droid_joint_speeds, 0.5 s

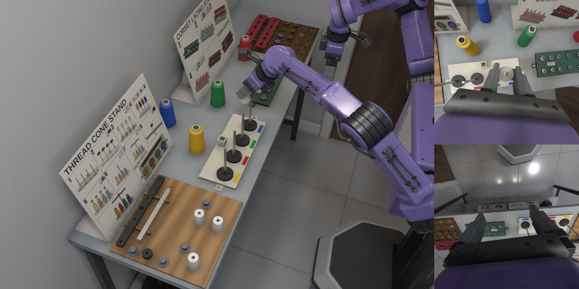R joints 152 50 63 112 -4 -122 98, 379 -191 259, 0 0 -100, 0 100 0, 94. L joints 138 -5 47 67 120 59 16, 626 -71 211, 51 -19 -84, -36 -93 0, 31. Torso joints 584. Base. Camera 405 960 1131, 19 -64 -75, -96 -29 0

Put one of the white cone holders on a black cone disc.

[0.00, 0.01, 0.00, 0.01, -0.01, 0.00, 0.00, 0.00, -0.05, -0.09, 0.02, -0.01, -0.01, -0.07, 0.08, 0.71, 0.002, 0.000, 0.000, 0.000]
